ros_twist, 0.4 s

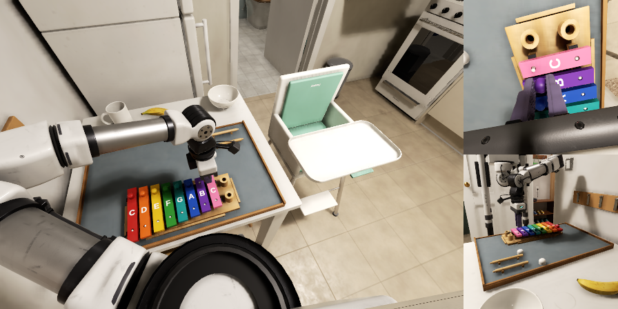R 585 17 111, 0 0 -100, -99 -16 0, 16. Base. Camera 244 -11 645, 61 -9 -79, -14 -99 0

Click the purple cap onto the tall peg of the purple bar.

twist: {linear: {x: 0.014, y: 0.050, z: -0.015}, angular: {x: 0.00, y: 0.00, z: 0.00}}
gripper: {position: 0.000}
cmd_vel: {linear: {x: 0.000, y: 0.000}, angular: {z: 0.000}}
